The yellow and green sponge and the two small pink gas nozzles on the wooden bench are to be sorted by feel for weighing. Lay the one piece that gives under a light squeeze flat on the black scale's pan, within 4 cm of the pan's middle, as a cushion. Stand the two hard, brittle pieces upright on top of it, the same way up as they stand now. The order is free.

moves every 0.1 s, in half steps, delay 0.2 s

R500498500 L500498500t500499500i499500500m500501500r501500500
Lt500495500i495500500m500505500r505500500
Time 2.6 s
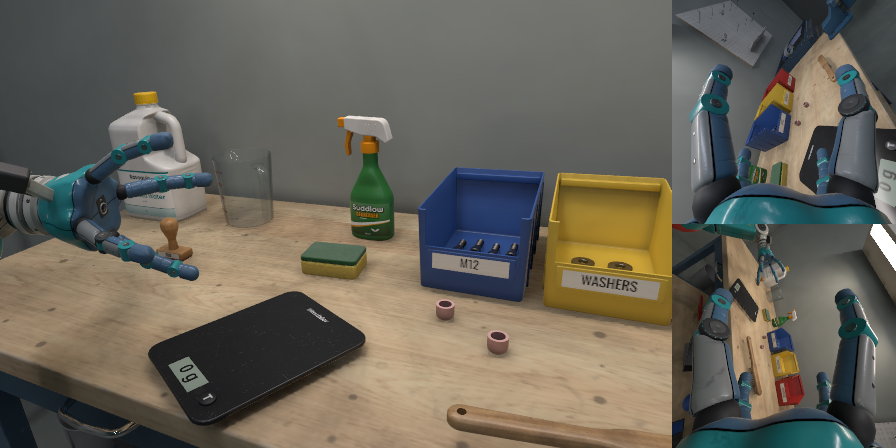C521 R524516244460507592584462539127t500427623i572500623m500572623r428500623e521555143 L458538361599507488487517402126t500573623i573500623m500427623r427500623e392583316

L501498504498498501500i495500500m500505500r505500500
L505502511496494505500t500495500i495500500m500505500r505500500
L510506519492488510500t500496500i496500500m500504500r504500500
L517508530489482512500i496500500m500504500r504500500
L521510539487478516500t500498500i497500500m500503500r503500500
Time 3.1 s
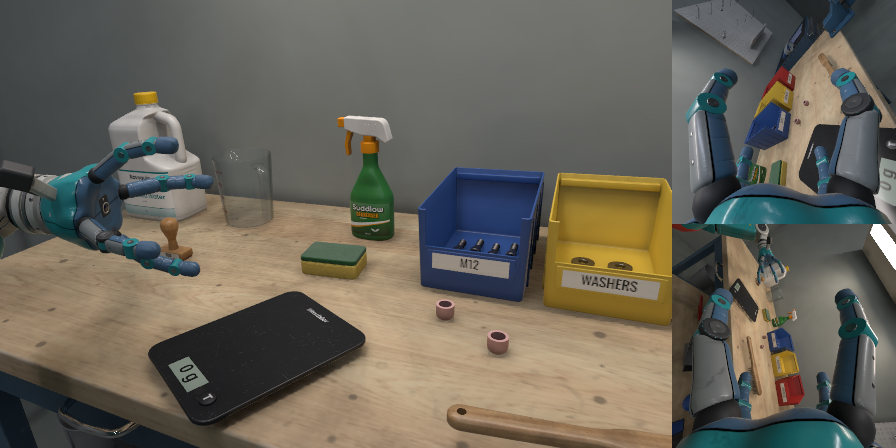C521 R524516244460507592584462539127t500427623i572500623m500572623r428500623e521555143 L458538362599509490489515402121t500567623i567500623m500433623r433500623e392583317

L524512544483476518500t500500501i499500500m500501500r501500500
L524514544483474518500t500490502i483500502m500517502r517500502
L524516544484474520500t500498500i499500500m500501500r501500500
L525514546484474520500t500488501i482500501m500518501r518500501
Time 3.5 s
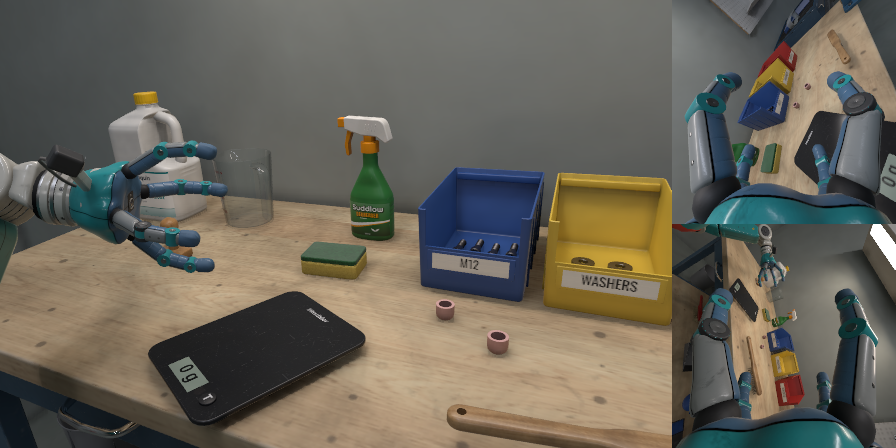C521 R524516244460507592584462539127t500427623i572500623m500572623r428500623e521555143 L463541370598520503503504400114t500564624i563500623m500437623r437500623e393582322

L525514546483474518500t500504498i507500498m500493498r493500498
L527514545482474519500
L527514545483474521500e531488544
L525514546484474520500
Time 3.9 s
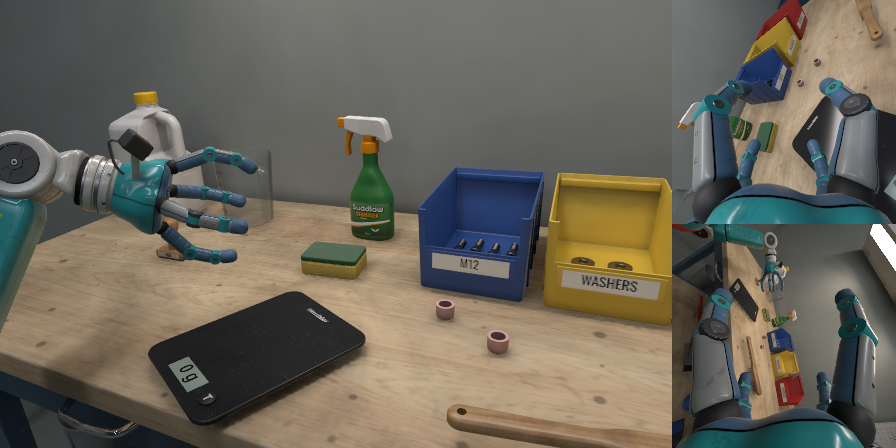C521 R524516244460507592584462539127t500427623i572500623m500572623r428500623e521555143 L468545381592535519522493403094t500556625i552500625m500448625r448500625e395580329

L525514546484474520500
R497498499 L524516544483476518500
L524516544483476518500
L527516545484474520500
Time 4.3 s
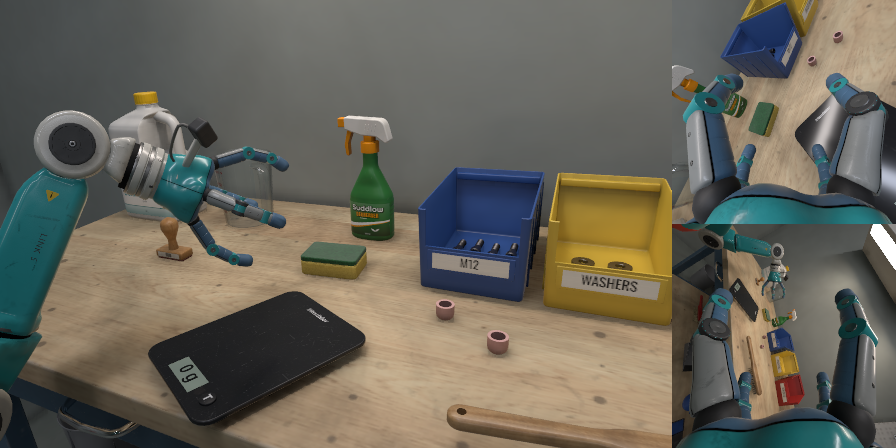C521 R524516244460507592584462539127t500427623i572500623m500572623r428500623e521555143 L474549391580551530542486411111t500563623i562500623m500438623r438500623e402577339

L527518545484474520500
L526520543483474518500e522468545
L523520542483474518500e511460550
L521520543484474520500e514456551
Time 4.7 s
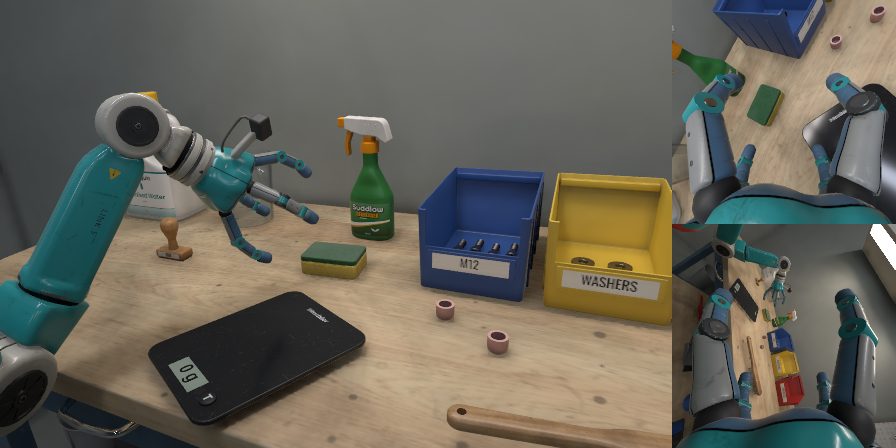C521 R524516244460507592584462539127t500427623i572500623m500572623r428500623e521555143 L480554401566566536561482422112t500563623i562500623m500438623r438500623e410572349

L524522544484476520500e519454547
L526524543483476518500e524452544
L523526542483474518500e529452541
L521526539484474520500e533454536
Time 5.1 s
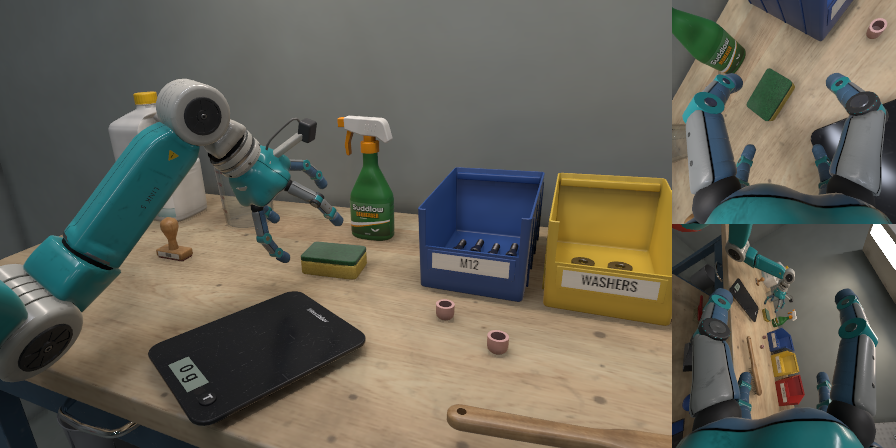C521 R524516244461507592584462539127t500427623i572500623m500572623r428500623e521555143 L485560411547579538577484438112t500563623i562500623m500438623r438500623e413563360

L519526536485478517500e533454531
L518524531488480515500e531458525
L515520526490484511500e526466518
L510516522494490506500e518476512
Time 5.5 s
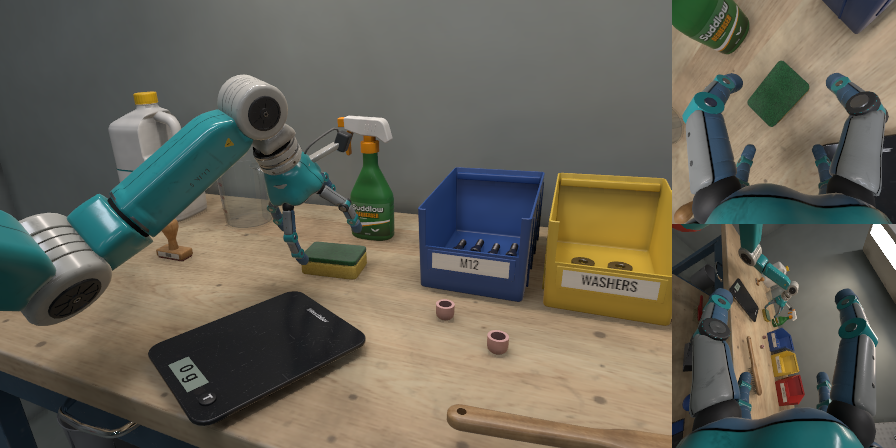C521 R524516244461507592584462539127t500427623i572500623m500572623r428500623e521555143 L489567420528590534589489455112t500563623i562500623m500438623r438500623e420552368

L505512516e507486507
L503506508e497490507
L501500502500500500500
hold
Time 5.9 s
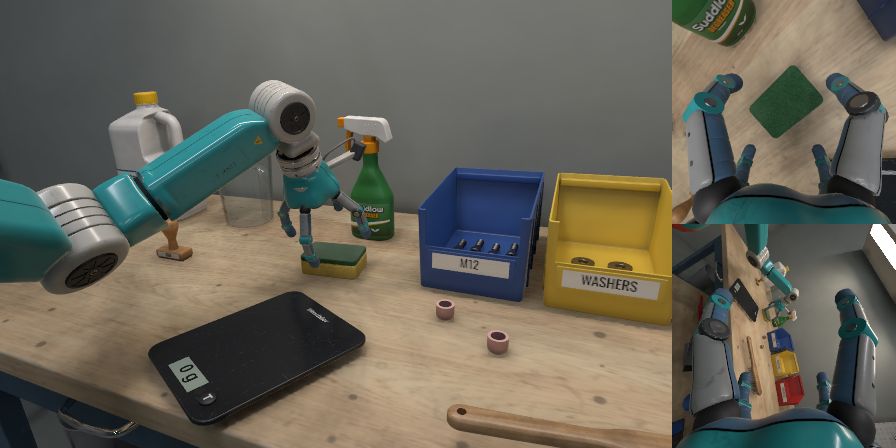C521 R524516244460507592584462539127t500427623i572500623m500572623r428500623e521555143 L492571425520593532593492464112t500563623i562500623m500438623r438500623e424546371

hold
hold
L497498499
hold
L501500504497500502500
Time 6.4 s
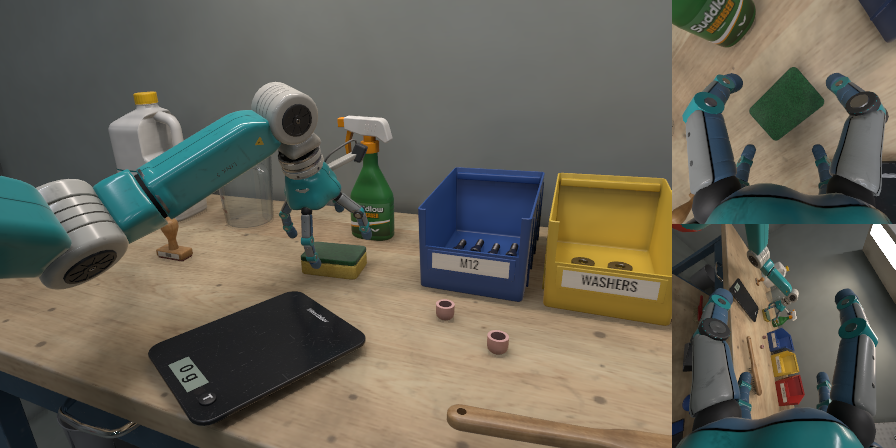C521 R524516244460507592584462539127t500427623i572500623m500572623r428500623e521555143 L492571425520593532593492464112t500563623i562500623m500438623r438500623e424546372

L505506511493500504500
L506516513490500507500
L505530511485502510500
L504532507488502508500
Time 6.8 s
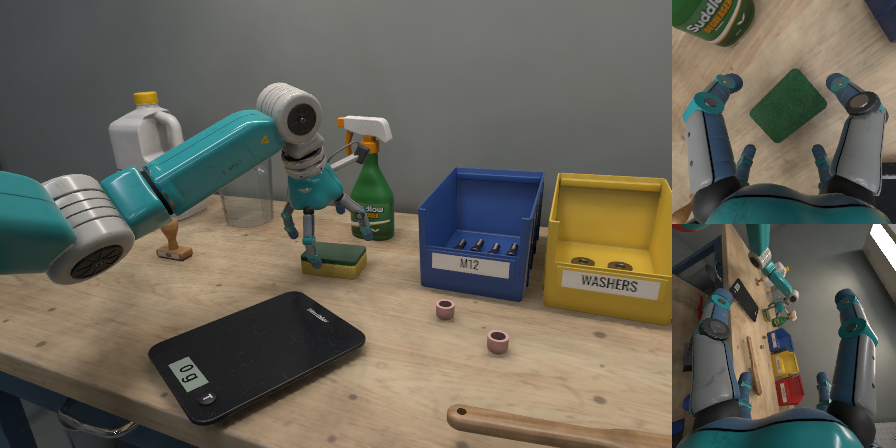C521 R524516244460507592584462539127t500427623i572500623m500572623r428500623e521555143 L493572426519594529593493464112t500563623i562500623m500438623r438500623e426544372

L502528503495500503500t500498500i498500500m500502500r502500500
L497518499t500495501i494500501m500506501r506500501
L497508499t500493501i491500501m500509501r509500501
Lt500497501i496500501m500504501r504500501
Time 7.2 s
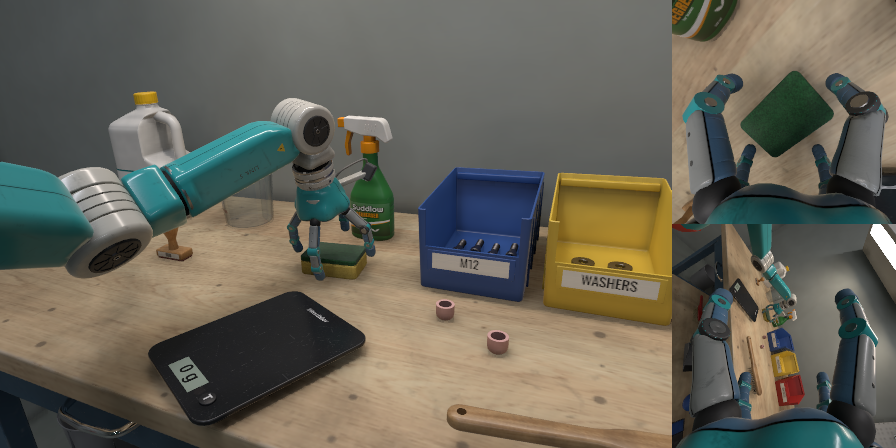C521 R524517244460507592584462539127t500427623i572500623m500572623r428500623e521555143 L494580428514597521593495464110t500562623i561500623m500439623r439500623e431543372

Lt500501500i502500500m500498500r498500500
Lt500499499i497500499m500503499r503500499
Lt500490499i490500499m500510499r510500499
Lt500488500
Lt500498500i497500500m500503500r503500500
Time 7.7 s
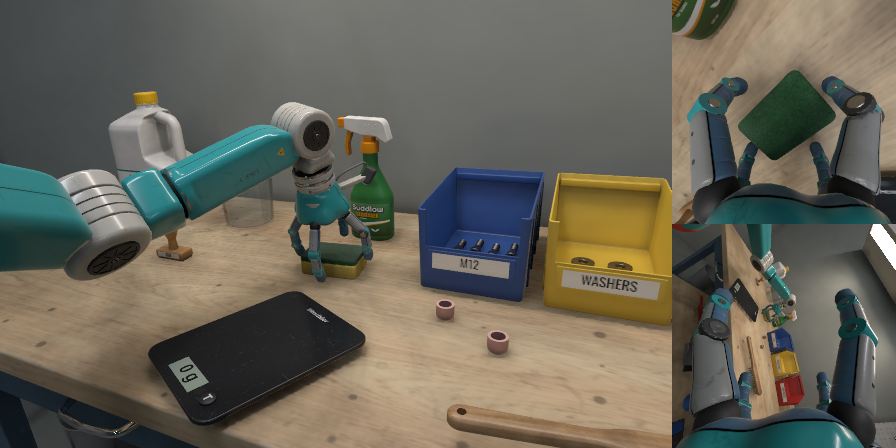C521 R524516244460507592584462539127t500427623i572500623m500572623r428500623e521555143 L494581428514597522593495464102t500558624i557500624m500443624r443500624e431543372

Lt500496500i494500500m500507500r506500500
hold
Lt500495500i494500500m500508500r506500500
Lt500494500i494500500m500508500r506500500
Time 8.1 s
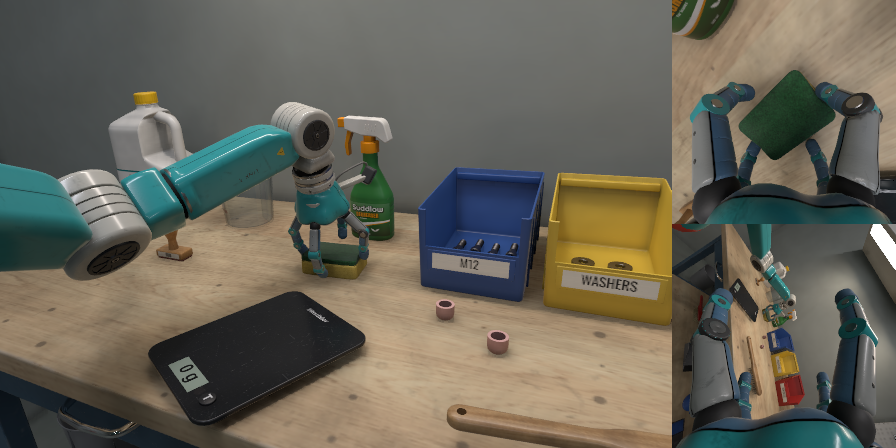C521 R524516244460507592584462539127t500427623i572500623m500572623r428500623e521555143 L494581428514597522593495464088t500551623i548500623m500450623r452500623e431543372

Lt500493500i495500500m500508500r505500500
Li495500500m500508500r505500500
Lt500494500
hold
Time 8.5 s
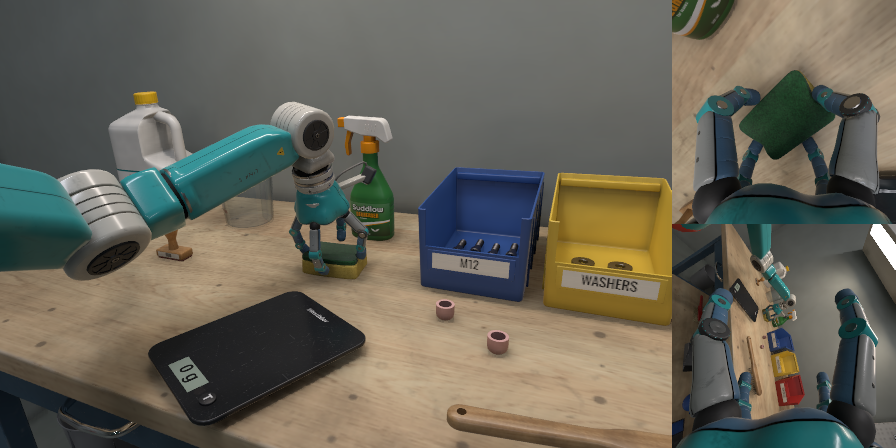C521 R524516244460507592584462539127t500427623i572500623m500572623r428500623e521555143 L494581428514597522593495464079t500547623i542500623m500455623r458500623e431543372

hold
hold
L497498499
Li501500500m500504500r499500500
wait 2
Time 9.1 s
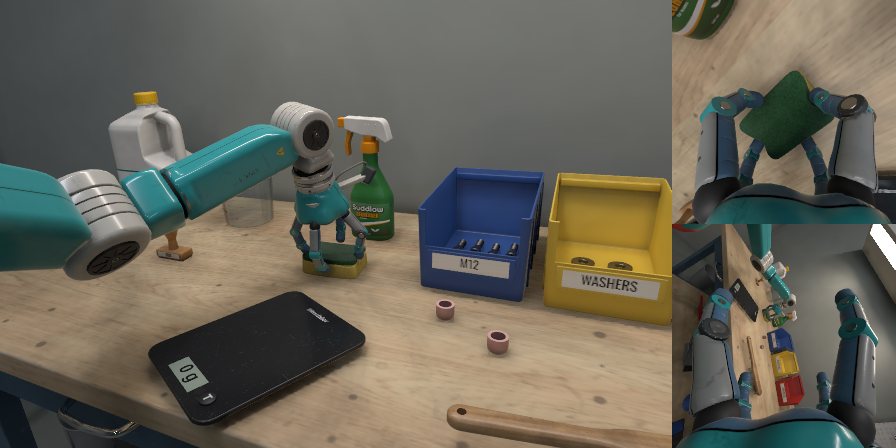C521 R524516244460507592584462539127t500427623i572500623m500572623r428500623e521555143 L494581428514597522593495464074t500544624i538500623m500457623r462500623e431543372

L500492500t500497500i501500500
L500484500
L499466498
L496446493500502500500r499500500
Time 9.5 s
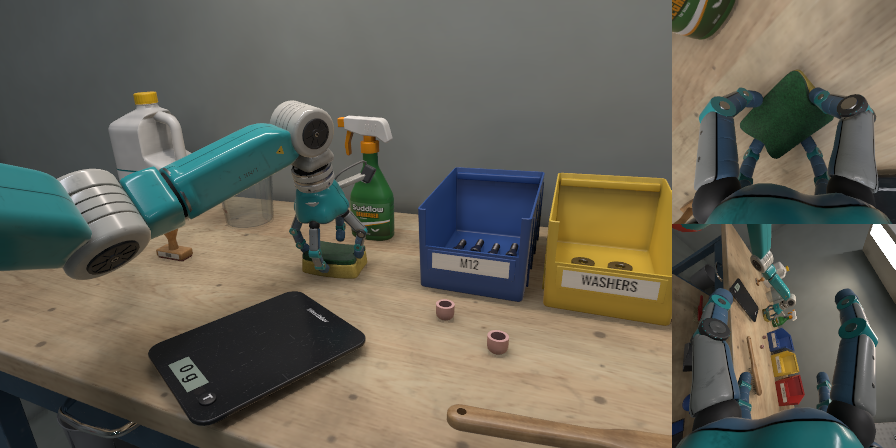C521 R524516244460507592584462539127t500427623i572500623m500572623r428500623e521555143 L494580428514597522593495464074t500544624i539500623m500457624r461500623e431543372

L486436471502506499500t500498499e467480515
L476438442501510497500e443490511
L467462417501512497500e425500506
L464484404501512497500e414498504
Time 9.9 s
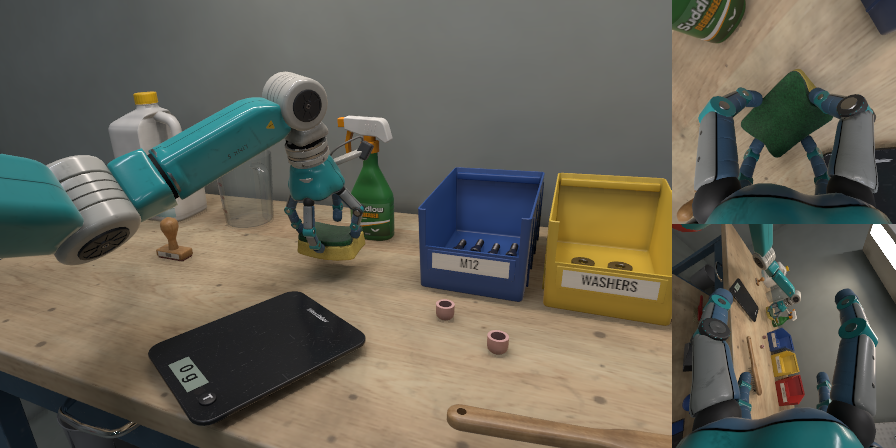C521 R524517244460507592584462539127t500427623i572500623m500572623r428500623e521555143 L492569423515596522592495461074t500544623i539500623m500457624r461500623e428540374

L460500399502512499500e418498499
L459504398502512499500e423494496
L460504395501512497500e429490494
L462504398499512498500
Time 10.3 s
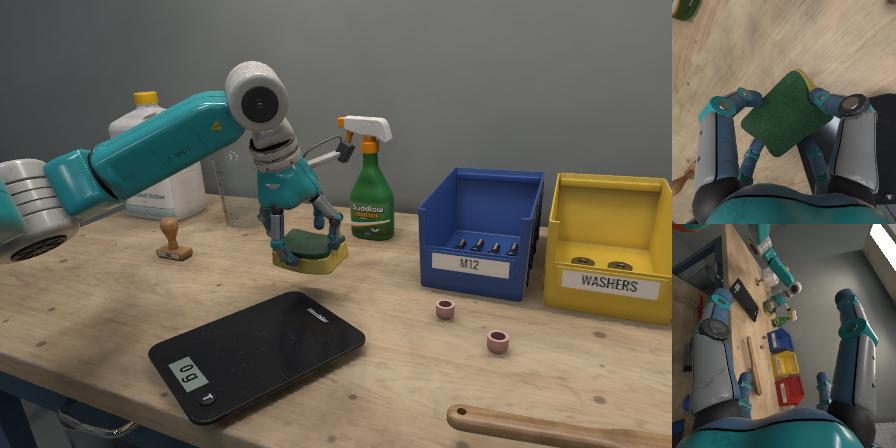C521 R524516244460507592584462539127t500427623i572500623m500572623r428500623e521555143 L484566403518596523588495452074t500544623i539500623m500457624r460500623e410539375

L465504406499512498500e452500489
L468502418499510498500e458486494
L475500437500508500500e470484498
L483500456500504500500e482496498
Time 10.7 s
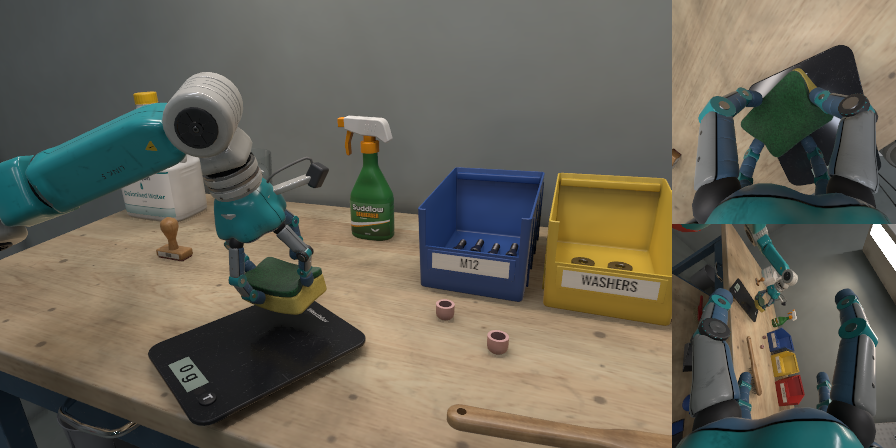C521 R524516244460507592584462539127t500427623i572500623m500572623r428500623e521555143 L476567382522595522583494445074t500544623i539500623m500457624r460500623e397538373

L491500475500502500500
L495500489
hold
hold
